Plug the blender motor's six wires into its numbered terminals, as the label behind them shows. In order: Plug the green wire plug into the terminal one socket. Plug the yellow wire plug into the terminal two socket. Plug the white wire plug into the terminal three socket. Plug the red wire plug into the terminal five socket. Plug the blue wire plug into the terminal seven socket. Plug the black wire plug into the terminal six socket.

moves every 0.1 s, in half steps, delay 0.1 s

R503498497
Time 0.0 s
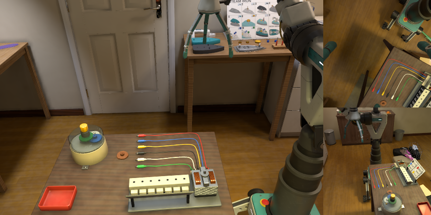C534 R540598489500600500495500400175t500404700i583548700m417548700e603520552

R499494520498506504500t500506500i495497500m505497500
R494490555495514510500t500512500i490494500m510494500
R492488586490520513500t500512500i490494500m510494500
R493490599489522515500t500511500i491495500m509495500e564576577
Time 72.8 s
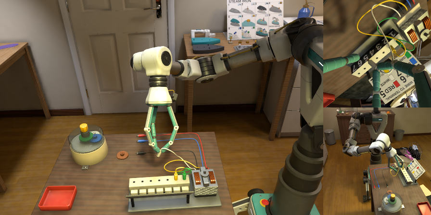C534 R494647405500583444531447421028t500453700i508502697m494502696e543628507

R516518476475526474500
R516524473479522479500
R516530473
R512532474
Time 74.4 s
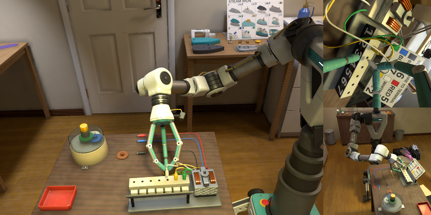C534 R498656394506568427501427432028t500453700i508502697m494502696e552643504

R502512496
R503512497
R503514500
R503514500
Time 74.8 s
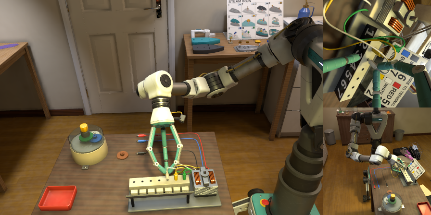C534 R498658393506568427501427432029t500453700i508503697m494502696e552644503

R501518502
R501520502
R503524503
R503524503
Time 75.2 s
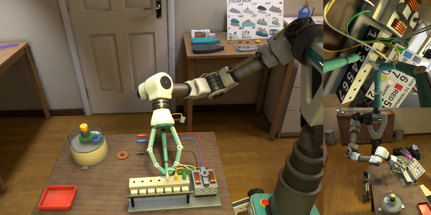C534 R498660393506568427501426432031t500453700i508507697m494506696e553645504

R503522503
hold
Ri490491496m509491496
hold
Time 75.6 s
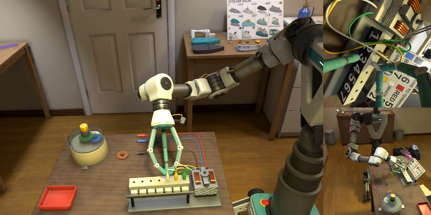C534 R498661394506567426501426433035t500453700i508510697m494510696e554646504

Rm508490496
R502516499
R502522499
R502524499
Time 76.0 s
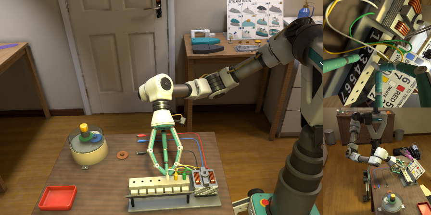C534 R498662394506567426501426433032t500453700i508508697m494507696e554646504

hold
hold
hold
R502510496t500503500i507499503m491500504
R500502494t500508500
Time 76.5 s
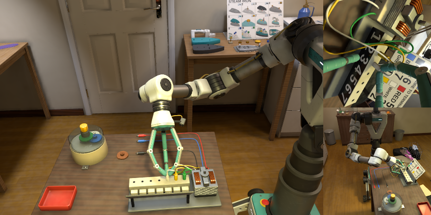C534 R498662394506567426501426433034t500453700i508510697m494509696e554646504

R501492492t500512499
R502478490t500512500
R504472499t500512500
R502470511t500511500
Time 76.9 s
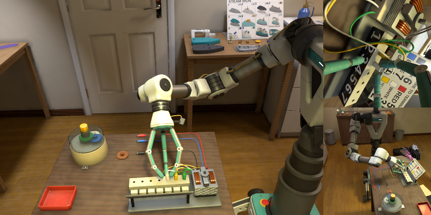C534 R498662394506568427500427432032t500465699i513507699m485509700e553645504

R497466534t500512500
R494460555503496503500t500503499i495497498m505497498
R490458577513486515500t500512496i479488492m520488492
R488462590523474527500t500503500i502501500m499500500
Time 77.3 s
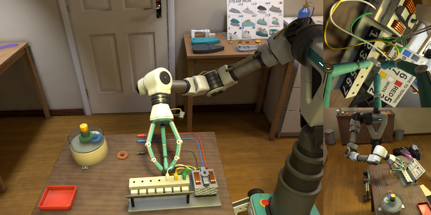C534 R497656400506569428502428431019t500478699i510506698m488507698e552641509

R488468587534462539500t500507499i495497499m505497499
R488478579542456546500t500498502i511508503m491506503
R489486573545454549500t500499501
R490492572546454550500
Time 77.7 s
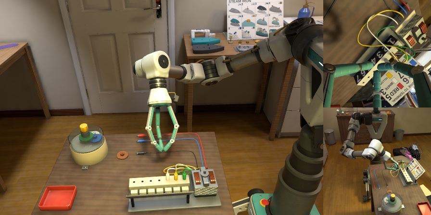C534 R495652416502582443533446423013t500484698i509505698m490506698e547629516

R492498573546454550500i503502501
R492502573546452550500
R490506572546452550500
R490510572546454550500
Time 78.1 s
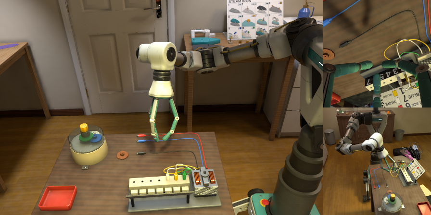C534 R492653430488593466565482427022t500483699i515509699m485508699e545620524

R492514570546454550500
R493518569546454550500
R492522565545454549500
R494526561543456547500
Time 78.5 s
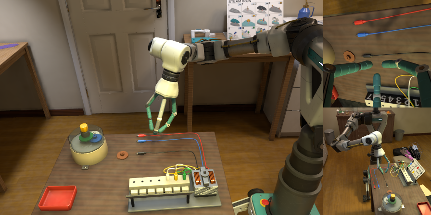C534 R488655444466593485583522448022t500483699i515509699m485508699e548615533

R493526553542458546500
R495526546539460543500
R494526539535464538500
R496528535530468535500
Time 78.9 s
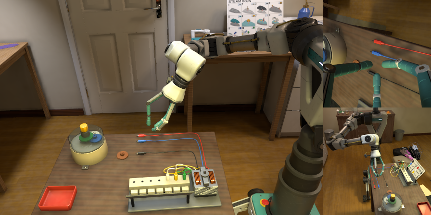C534 R485659453447584494583550474022t500483699i515509699m485508699e553614540

R495530531525472529500
R495532528521478524500
R493534522514484517500
R492536518509490511500
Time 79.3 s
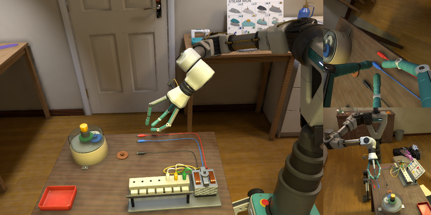C534 R483664459433574496574567498022t500483699i515509699m485508699e558615547

R494528511
R497522505
R500510500501500502500
hold
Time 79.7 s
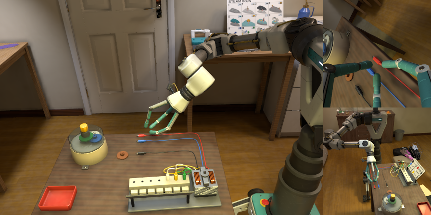C534 R482669462430571496571571504022t500483699i515509699m485508699e561616549

hold
hold
R483512496500502500500t500498500i502501500m498501500
R468528493500504500500
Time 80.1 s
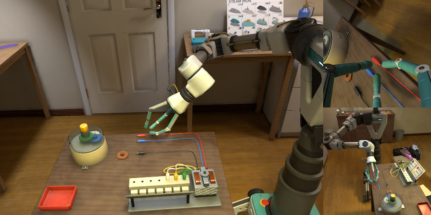C534 R481670462429571497570571504023t500482699i515509699m485508699e561617549

R465542493
R476544494
R490528498
R497514500
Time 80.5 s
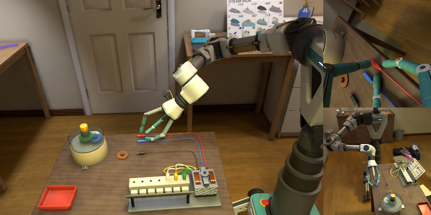C534 R476676461429571498570571503023t500481699i516506698m484507698e560620546

Rm499504501
R500508500i501505502m499505502
Ri501506502m498506502
Rt500486500i488497500m514496499
Rt500484501i480492492m520492492
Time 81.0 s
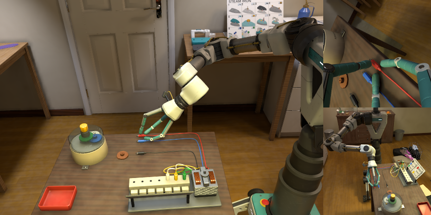C534 R476677461429570497570571503022t500481699i516505698m485506698e560621546

Rt500484501i483494493m517493493
Rt500484500i491501496m509499496
Ri491503498
hold
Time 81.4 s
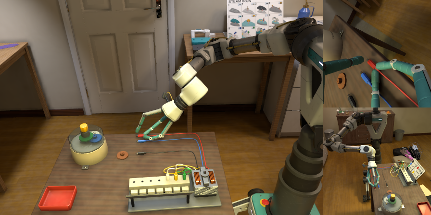C534 R476678461429571498571571503023t500460700i508500696m493500695e560621546

Ri491502498m509499497
Ri492501498
hold
Ri492502498
